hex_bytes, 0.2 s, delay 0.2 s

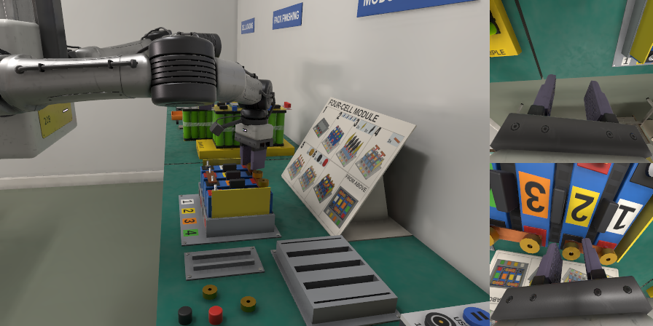R 26 283 857, -1 100 0, -57 0 82, 33. L -115 175 1097, 0 100 0, -6 0 -100, 46. Base. Camera 1164, 1 32 95, 100 -2 0

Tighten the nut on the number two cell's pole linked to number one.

8008008007FC7FF7F3D0180080080080080080082D800800800
